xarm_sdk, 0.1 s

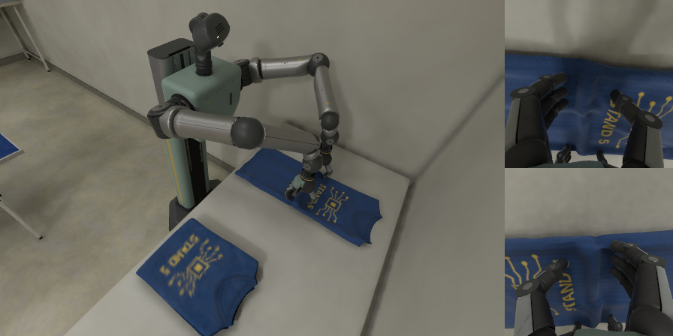R 576 -11 39, -1 -1 -100, -100 -1 1, 66, tips 0 -43 145, 23 41 147, 0 41 147, -23 41 147. L 575 177 41, 1 1 -100, 100 0 1, 66, tips 0 43 145, 23 -41 147, 0 -41 147, -23 -41 147. Base. Camera 709 -708 942, -33 59 -74, 83 55 7
right.set_servo_cartesian([575.9, -11.1, 38.8, 179.7, -0.7, -89.7])
right.set_gripper_position(445)
right.move_thumb(0.0, -42.6, 144.7)
right.move_index(23.0, 40.6, 147.1)
right.move_middle(0.0, 41.2, 146.7)
right.move_ring(-23.0, 40.7, 146.8)
left.set_servo_cartesian([574.7, 176.7, 41.4, 179.5, -0.4, 90.0])
left.set_gripper_position(445)
left.move_thumb(0.0, 42.6, 144.8)
left.move_index(23.0, -41.0, 146.6)
left.move_middle(0.0, -41.2, 146.7)
left.move_ring(-23.0, -40.8, 146.6)
base.move(0.0, 0.0, 0.0)

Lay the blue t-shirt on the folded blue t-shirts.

right.set_servo_cartesian([575.4, -11.5, 31.0, 179.8, -0.7, -89.7])
right.move_thumb(0.0, -41.8, 145.3)
right.move_index(23.0, 41.0, 147.2)
right.move_middle(0.0, 41.1, 147.2)
right.move_ring(-23.0, 40.5, 146.4)
left.set_servo_cartesian([574.9, 176.8, 33.4, 179.4, -0.4, 90.0])
left.set_gripper_position(446)
left.move_thumb(0.0, 42.7, 144.7)
left.move_index(23.0, -40.4, 146.6)
left.move_middle(0.0, -41.3, 146.6)
left.move_ring(-23.0, -41.2, 146.6)
base.move(0.1, 0.1, 0.0)
